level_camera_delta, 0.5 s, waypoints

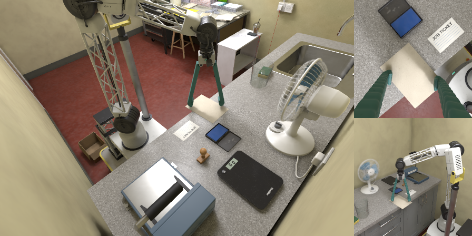R 97 744 835, 0 100 0, -100 0 6, 149. Camera 781, -7 72 70, 100 9 0

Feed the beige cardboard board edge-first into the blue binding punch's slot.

R480500521500458500515
